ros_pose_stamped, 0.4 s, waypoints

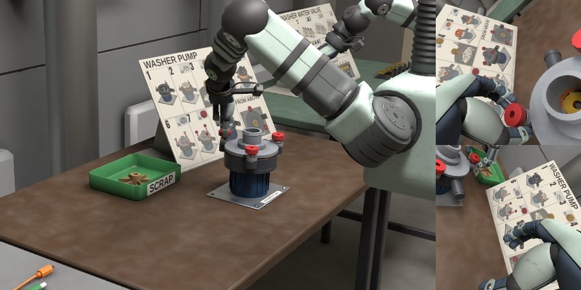R 406 -264 204, -3 2 -100, 87 49 -2, 60, tips 13 3 105, 20 76 106, 5 76 105, -9 34 55. L 499 10 138, -2 0 -100, -50 87 1, 35, tips 13 -15 105, 20 -62 105, 5 -63 106, -9 -34 54. Base. Camera -331 1405 643, 49 -81 -32, -85 -53 3
right_pose: {position: {x: 0.4057, y: -0.2635, z: 0.2038}, orientation: {x: -0.505, y: -0.863, z: -0.003, w: 0.020}}
right_gripper: {position: 0.0599}
right_thumb: {thumb_x: 0.0126, thumb_y: 0.0031, thumb_z: 0.1045}
right_index: {index_x: 0.0201, index_y: 0.0755, index_z: 0.1055}
right_middle: {middle_x: 0.0052, middle_y: 0.0757, middle_z: 0.1053}
right_ring: {ring_x: -0.0086, ring_y: 0.0340, ring_z: 0.0553}
left_pose: {position: {x: 0.4986, y: 0.0099, z: 0.1382}, orientation: {x: 0.258, y: -0.966, z: -0.004, w: 0.008}}
left_gripper: {position: 0.0352}
left_thumb: {thumb_x: 0.0129, thumb_y: -0.0150, thumb_z: 0.1046}
left_index: {index_x: 0.0198, index_y: -0.0624, index_z: 0.1051}
left_middle: {middle_x: 0.0047, middle_y: -0.0633, middle_z: 0.1057}
left_ring: {ring_x: -0.0087, ring_y: -0.0339, ring_z: 0.0541}
base: {forward: 0.0000, left: 0.0000, turn_left: 0.000}

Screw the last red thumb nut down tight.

right_pose: {position: {x: 0.4059, y: -0.2639, z: 0.2033}, orientation: {x: -0.505, y: -0.863, z: -0.003, w: 0.020}}
right_thumb: {thumb_x: 0.0127, thumb_y: 0.0032, thumb_z: 0.1046}
right_index: {index_x: 0.0201, index_y: 0.0757, index_z: 0.1055}
right_middle: {middle_x: 0.0053, middle_y: 0.0760, middle_z: 0.1053}
right_ring: {ring_x: -0.0086, ring_y: 0.0340, ring_z: 0.0552}
left_pose: {position: {x: 0.4993, y: 0.0090, z: 0.1389}, orientation: {x: 0.681, y: -0.732, z: -0.006, w: 0.008}}
left_gripper: {position: 0.0353}
left_thumb: {thumb_x: 0.0133, thumb_y: -0.0144, thumb_z: 0.1046}
left_index: {index_x: 0.0197, index_y: -0.0626, index_z: 0.1050}
left_middle: {middle_x: 0.0057, middle_y: -0.0633, middle_z: 0.1057}
left_ring: {ring_x: -0.0086, ring_y: -0.0337, ring_z: 0.0551}
